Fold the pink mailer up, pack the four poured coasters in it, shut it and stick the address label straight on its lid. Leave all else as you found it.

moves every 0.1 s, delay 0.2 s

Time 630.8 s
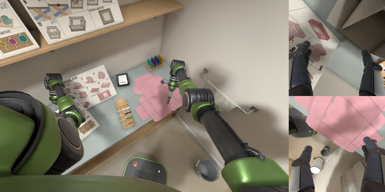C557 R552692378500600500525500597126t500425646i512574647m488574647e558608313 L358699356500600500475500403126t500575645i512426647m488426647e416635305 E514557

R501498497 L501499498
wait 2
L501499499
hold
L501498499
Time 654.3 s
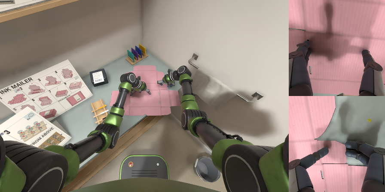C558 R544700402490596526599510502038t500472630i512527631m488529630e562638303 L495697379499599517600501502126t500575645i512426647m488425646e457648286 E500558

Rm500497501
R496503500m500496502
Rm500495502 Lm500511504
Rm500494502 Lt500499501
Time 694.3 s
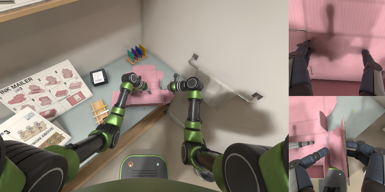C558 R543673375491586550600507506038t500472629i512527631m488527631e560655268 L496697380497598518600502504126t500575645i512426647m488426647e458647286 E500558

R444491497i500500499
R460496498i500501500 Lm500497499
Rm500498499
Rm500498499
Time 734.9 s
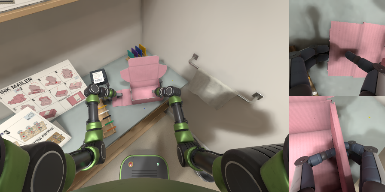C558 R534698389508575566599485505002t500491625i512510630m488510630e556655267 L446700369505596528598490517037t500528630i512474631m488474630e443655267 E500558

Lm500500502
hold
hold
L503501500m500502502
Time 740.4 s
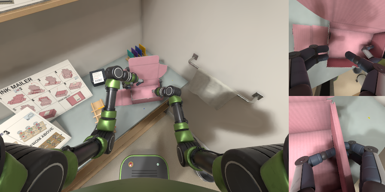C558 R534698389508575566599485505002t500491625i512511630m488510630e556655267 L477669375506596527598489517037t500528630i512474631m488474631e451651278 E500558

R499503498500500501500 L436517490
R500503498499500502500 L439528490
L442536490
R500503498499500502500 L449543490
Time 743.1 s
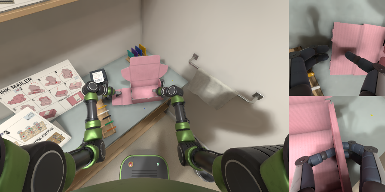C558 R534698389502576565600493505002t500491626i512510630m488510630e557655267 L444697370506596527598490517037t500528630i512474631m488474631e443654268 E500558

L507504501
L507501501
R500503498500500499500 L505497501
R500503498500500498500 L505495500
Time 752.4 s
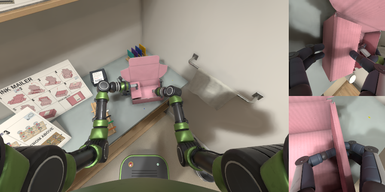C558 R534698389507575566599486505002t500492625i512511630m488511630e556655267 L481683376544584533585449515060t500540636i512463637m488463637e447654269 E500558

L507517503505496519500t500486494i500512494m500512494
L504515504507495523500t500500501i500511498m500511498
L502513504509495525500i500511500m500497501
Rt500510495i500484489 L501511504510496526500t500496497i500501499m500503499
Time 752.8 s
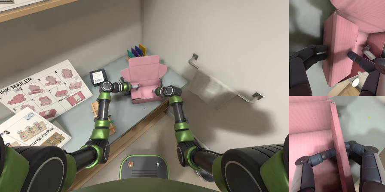C558 R534698389507575566599486505002t500492625i512511630m488511630e556655267 L482687377532588536590460516041t500530631i512473631m488471631e448654267 E500558

L500512504512496524500t500491495
L499511504514497522500t500490495
L497510504515498520500i500501500m500503499
L496508503516499518500i500504499m500504499
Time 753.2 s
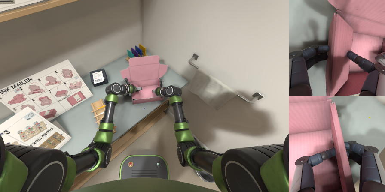C558 R534698389507575566599486505002t500492625i512511630m488511630e556655267 L482691378507589546597484517037t500528629i512475630m488473630e450655264 E500558

L495507502514499513500t500498500i500505499m500505499
L495505501511500508500t500497501i500505499
L495505500509500504500t500496500i500505499m500504499
L496505500508500502500t500495499i500504499m500504499
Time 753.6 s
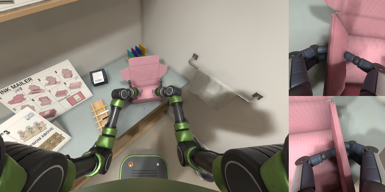C558 R534698389507575566599486505002t500492625i512511630m488511630e556655267 L480694379491580559598499517030t500524627i512477629m488477630e451656259 E500558

Lt500495499i500505499m500504499
L498502500504500501500t500494498m500504499
L498503500501500502500t500493498i500504499m500504499
L498504500500500504500t500493497i500504499m500504499
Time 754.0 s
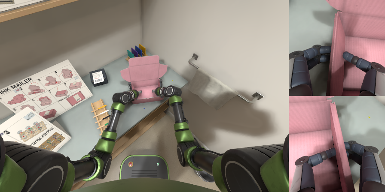C558 R534698389507575566599486505002t500492625i512511630m488511630e556655267 L479695380489575565598500517022t500520627i512482629m488481629e450657256 E500558

L499506499499500506500t500493497i500505499m500504499
L499507499499500508500t500493497i500506499m500505499
Lt500493497
L499506499499500504500t500493497i500507498m500505499
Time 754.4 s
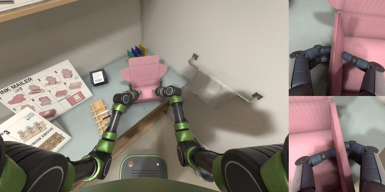C558 R534698389507575566599486505002t500492625i512511630m488511630e556655267 L479695380485574566598504517017t500517626i512483628m488483628e450657256 E500558

Lt500493498i500508498m500505499
Lt500492498m500505499
Li500508498m500506499
Lt500495498i500506498m500504499
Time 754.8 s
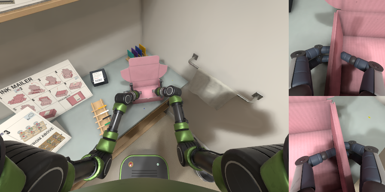C558 R534698389507575566599486505002t500492625i512511630m488511630e556655267 L478696380482573565598509518013t500515626i512484628m488485628e451656257 E500558

Lt500498499i500505499m500502500
L500505499t500497499i500506499m500503500
L499508499499500501500t500491495i500511496m500508497
L497511499
L497512499t500489494i500512495m500509496
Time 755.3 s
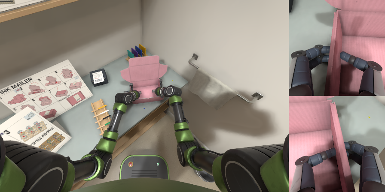C558 R534698389507575566599486505002t500492625i512511630m488511630e556655268 L478696380482574565598509518013t500515626i512485629m488485628e451656257 E500558

L498513498i500512496m500509497
L498513498t500489494m500509497
L499512498500502500500t500490494i500512496m500510497
Rm500483488 L499512499t500490493i500513495m500510496
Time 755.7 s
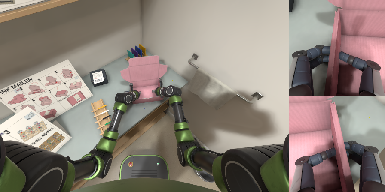C558 R534698389507575566599486505002t500492625i512511630m488511630e556655268 L478697381480574564598510519006t500510625i512487628m488487627e451656258 E500558

Lm500510496
Lt500490493m500511496
Li500513495
Lt500490493
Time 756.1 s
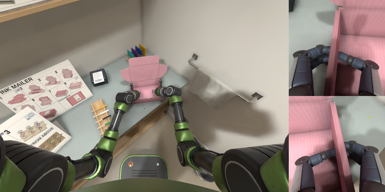C558 R534698389507575566599486505002t500492625i512511630m488511630e556655268 L477697381478574563597512520004t500508625i512487628m488488627e451656259 E500558

Lt500489492i500514494m500511495
Lm500512495
hold
Lt500491494i500511496m500509496
L500512498t500497498i500504499m500503499
L500514498t500501500i500500501m500499500
L499515498i500500501m500500501
L499516499i500501500m500501500
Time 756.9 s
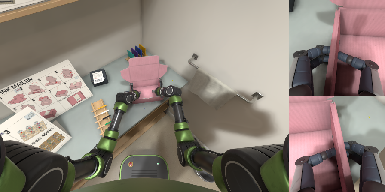C558 R534698389507575566599486505002t500492625i512511630m488511630e556655268 L478697381479574563597512519005t500509625i512486629m488487628e451656259 E500558

L498515499i500502499
L498515499
Li500503498m500503499
Li500504498
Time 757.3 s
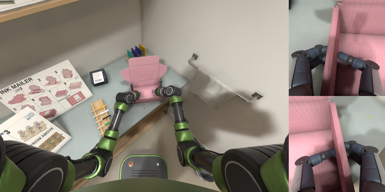C558 R534698389507575566599486505002t500491625i512511630m488511630e556655268 L478699380479575562597512519007t500509625i512484629m488485629e451656259 E500558

Lt500499500i500505498m500504498
Li500505498m500505498
Li500506498
Lm500505498
Li500506498m500506498
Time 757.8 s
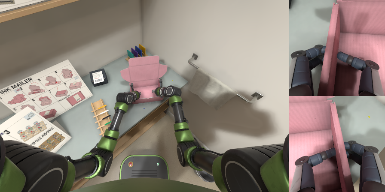C558 R534698389507575566599486505002t500491625i512511630m488511630e556655268 L478699381477575562597513520006t500509625i512485629m488486628e451656259 E500558

Li500507498
Li500507497m500506497
L498507499i500507497m500506497
L498503499i500507497m500507497
L498499499i500508497
L498496499
L499496499i500508496
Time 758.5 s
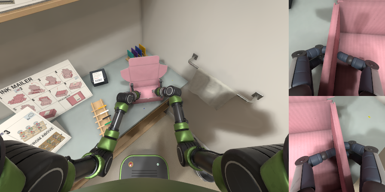C558 R534698389507575566599486505002t500491625i512511630m488511630e556655267 L477699380477575562597513520006t500509625i512485629m488486628e451656259 E500558

Lt500500499m500507496
L500497498i500508495
Li500509495m500508496
Lt500499499m500508495
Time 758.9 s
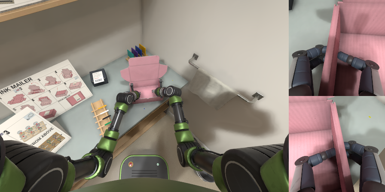C558 R534698388507575566599486505002t500491625i512511630m488510629e556655266 L477699380477575563597513520007t500510625i512486629m488487629e451656258 E500558

hold
Rt500509497i500485490m500484490 Lt500504504i500504499m500503500
Rt500506499i500487491m500486491 Lt500501502
Rt500504500i500488492m500488492 Lt500497500i500506498m500505499
Rt500503501i500490493m500489493 Lt500494497i500507497m500506497
Rt500503501i500490494m500490494 Lt500494497i500508496m500507497
Rt500502501i500491494 Li500509496m500508497
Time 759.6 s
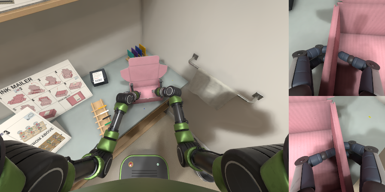C558 R534698388507575566599486505003t500491625i512511630m488510629e556655267 L478698380478574563597512520007t500510626i512485631m488486630e451656257 E500558

Rm500491494 Lt500497499
Ri500492495
Rt500502501m500491495 Lm500508496
R500499500m500492495 L500495499
R501494499 L501492498
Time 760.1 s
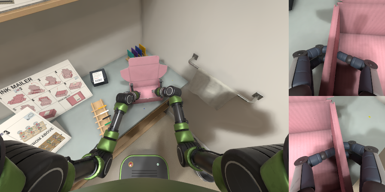C558 R534698388507575566599486505004t500490626i512510630m488510629e556655267 L477698380478574563597513520005t500508626i512485631m488486630e451656257 E500558

R504490494500501500500i500493495 L504489497502504498500
R508488488500503500500t500503500m500492496 L508488494501506498500
R513490480500506500500i500493496 L513489490501509498500
R517492475500508500500 L517492488501511498500
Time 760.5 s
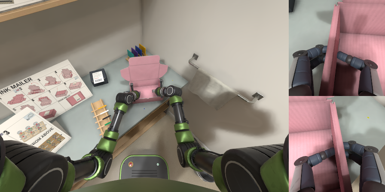C558 R535696387508575565599486504004t500489627i512510630m488510629e556655265 L478696379478574564597512518005t500508626i512486631m488486630e451656256 E500558

R520495471500509500500 L519494487501511498500
R520497472500509500500 L519497488500511498500
R517499476500508500500 L517498490500510498500
R513499482500506500500 L513498492500508498500
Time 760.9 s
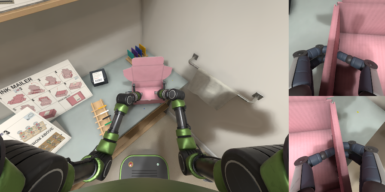C558 R541694379513575565599486496004t500489627i512510630m488510630e557657256 L483695376484573566599512510005t500508626i512485631m488486630e451657255 E500558

R508500489500504500500 L508498494500506498500
hold
Rt500504498i500494496m500493495
hold
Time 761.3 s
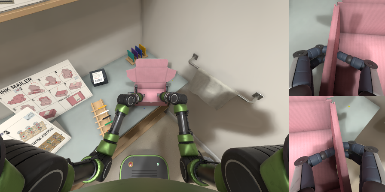C558 R544693374517575564599486490004t500489627i512510630m488510630e558657251 L487694375488574567599512505005t500508626i512485631m488486630e451657254 E500558

hold
Lt500498499
L500499498 B502496506
Li500509495 B505489518
B510481531
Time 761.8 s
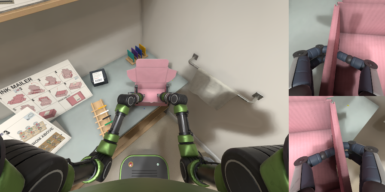C558 R544694374517575564599486490004t500489626i512510630m488510630e558657251 L487694375488574567599512504005t500508626i512485631m488486630e451657254 E500558

B514474543
B518468553
B521462563
B524458570
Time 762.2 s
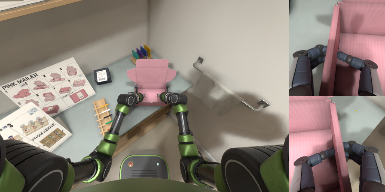C558 R544693375517575564599486490004t500489626i512510630m488510630e558657252 L487694375488574567599512504005t500508626i512485631m488486630e451657255 E500558

B526456575
B527454578
B528453579
B527454578
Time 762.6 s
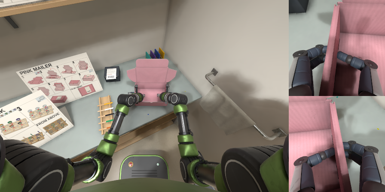C558 R544694375517575564599486490004t500489626i512510630m488510630e558657252 L487694375488574567599512504005t500508626i512485631m488486630e451657255 E500558

B526457574
Rt500505498i500495497m500494496 B523460568
R498499499 B520464560
B517470551
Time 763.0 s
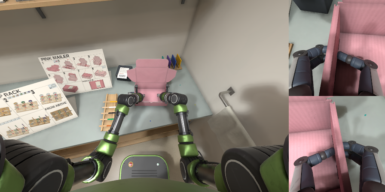C558 R544694374517575564599486490004t500489626i512510630m488510630e558657253 L486694375488574567599512504005t500508626i512485631m488486630e451657254 E500558

B513477540
B509484527
B504491514
hold
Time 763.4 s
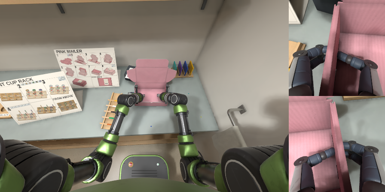C558 R544694374517575564599486490004t500489626i512511630m488510630e557657251 L486694374488574567599512504005t500508626i512485631m488486630e450657253 E500558

hold
hold
hold
hold
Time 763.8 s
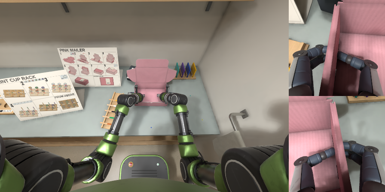C558 R544693374517575564599486490004t500489626i512511630m488510630e558657251 L487694374488574567599512504005t500508626i512485631m488486630e451657254 E500558

hold
hold
hold
hold
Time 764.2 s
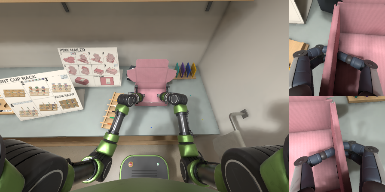C558 R544694374517575564599486490004t500489626i512511630m488510630e558657251 L487694374488574567599512504005t500508626i512485631m488486630e451657254 E500558

R500504499 L500503499500500500500
R500508499 L500507499
R500511499 L500509499
R500510500i500496499m500495498 L500508499t500498499
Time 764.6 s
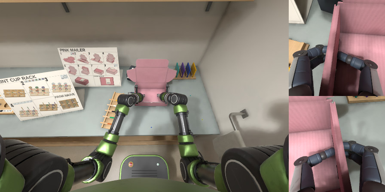C558 R544695374517575564599486490004t500489626i512511630m488510630e558657251 L487695375487574566599513505004t500508626i512486631m488487630e451657254 E500558

Rt500503499i500497499m500496498 L500506499
hold
Ri500496498m500495497
Rm500495498
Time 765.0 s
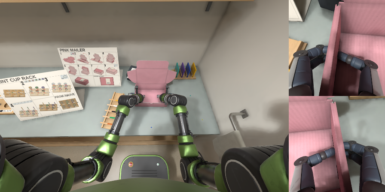C558 R544697374517575564599486490004t500489626i512511630m488510630e558657251 L487698375487574566599513506005t500508626i512486631m488487630e451657254 E500558

Rt500504498m500495497
Rt500505498i500495498m500494497
Rt500504498i500496498m500495497 Li500506497m500506497
Rt500501499i500499499m500498499 Lt500499500i500502499m500502499
Rt500499500i500501500m500501500 Lt500501500i500499500m500499500
Rt500498500i500502500m500502500 Lt500502500i500498500m500498500
Rt500496500i500503500m500504500 Lt500504500i500497500m500497500
R500500499t500495500i500505500m500505500 Lt500505500i500496499m500496499
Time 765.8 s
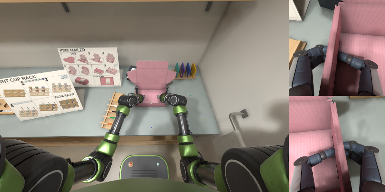C558 R544697374517575564599486490006t500488626i512512631m488511630e558657251 L487698375487574566599513505007t500509627i512485631m488486631e451657254 E500558

Rt500485502i500513500m500513500 Lt500515502i500488499m500488499
Rt500474507i500520503m500520503 Lt500522505i500481504m500481504
Rt500464516i500524512m500524512 Lt500526514i500478513m500477513
Rt500469515 Li500485511m500484511
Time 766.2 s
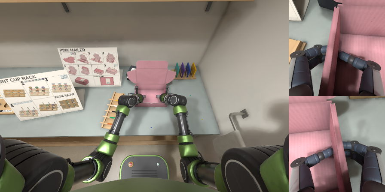C558 R544697374517575564599486490024t500479627i512520631m488519630e558657251 L487698375488574566599512505023t500518628i512478631m488479630e451657254 E500558

Rt500477511 Li500492507m500492507
Lt500511506m500498502
Rt500488503 Lt500512504
Lt500513503
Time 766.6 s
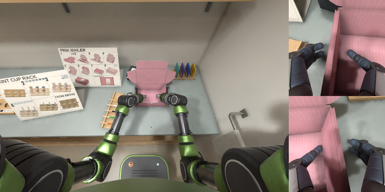C558 R545695375516575565599488490070t500454644i512541642m488541642e558657252 L487697376488573567599512505058t500534639i512459642m488459642e451657256 E500558

R498507501t500491500 L500504500t500513502
R499496500 L500493500t500513502
R500482500t500493499 L499479499t500513501
R501468499t500495499 L499465499
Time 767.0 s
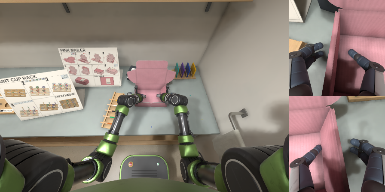C558 R544695375515575565599489490072t500451645i512541643m488541642e558657252 L487696375489573567599511504066t500541642i512459643m488459643e451657255 E500558

R501456499t500502499 L498454499t500499499
R502453496t500506499 L497452496499500501500t500494499
R503455495498500499500t500509498 L496453495497500501500t500493499
R507461495492499498500t500509497 L490461496491499503500t500495499
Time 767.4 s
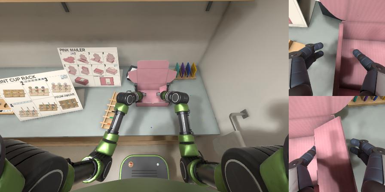C558 R545686374517575564599487490077t500447644i512541643m488541642e558657251 L486686374488574567599512504073t500549643i512459643m488459643e451657254 E500558

R513469495486499496500t500507498 L484470496485499505500
R518478495480498494500 L479479495479499507500
R520485494478498493500 L477485494477499508500t500499500
R518493493480498494500 L479492494479499508500
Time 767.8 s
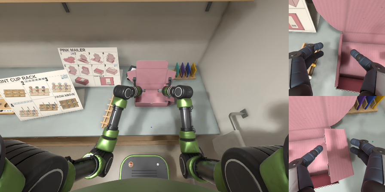C558 R547674373518580557598484492067t500457642i512541643m488541642e558656260 L483675373486579559599515503067t500543641i512459643m488459643e452655263 E500558

R515499494484499495500 L483499495483499506500
R510501495489499497500 L490501496489499504500
R505501497494500499500
hold
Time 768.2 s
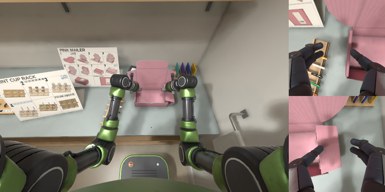C558 R553673370522589539597476499066t500457642i512541643m488541642e558654269 L477673371479589540597523500066t500542641i512459643m488459643e454653271 E500558

hold
hold
hold
hold
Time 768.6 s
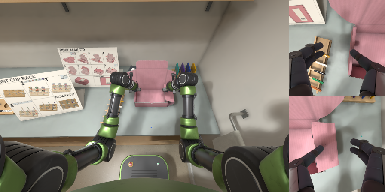C558 R553673370522590537597476499066t500457642i512541643m488541642e558654270 L476673371478590538597524500066t500542641i512459643m488459643e454653272 E500558

R501502500499500509500t500504499i500498500m500498500 L500504499
R502505500498499518500t500514498i500490499m500490499 L500508498500499500500
R504508501498499525500t500505498i500497500m500497500 L500512498
R504509501498499529500t500513497i500490498m500490498 L500514498
R504509501497500530500t500495496i500502495m500502495 L500514498
R503509501497500531500t500502499i500498499m500498499 L500513498
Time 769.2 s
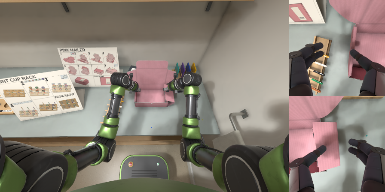C558 R554675370506593536600493500052t500466640i512536642m488535642e561654271 L476675370478590537597524500066t500542641i512459643m488459643e454653271 E500558

R502510501497499530500t500510496i500492498m500493498 L499515498
R501511501496498530500t500499500i500501500m500501500 L498517498t500504501
R500512501496498530500t500504497i500496498m500496498 L498517499t500506502
R500512501495498530500t500489500i500507498m500507498 L497517499t500508502
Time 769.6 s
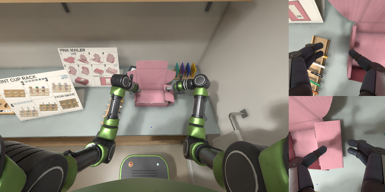C558 R553678371475591532597526501042t500472637i512531640m488531639e565653273 L477677371479590539597522501061t500537640i512459643m488459643e453654271 E500558

R499512502495498530500t500497499i500503500m500503500 Lt500510503
R499512501495498529500t500492500i500506499m500506499 Lt500508501
R499508499497498521500m500504499 Lt500508501
L501503498
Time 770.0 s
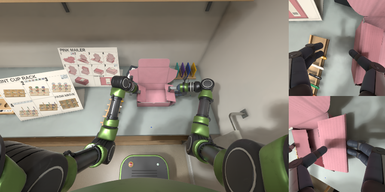C558 R553682371446580526583555501051t500466636i512534638m488535638e569651276 L476681371479590538597522500064t500540641i512459643m488459643e453654270 E500558

R500501499500500505500m500501500
hold
Lt500502500
Rm500499500 Lt500501500
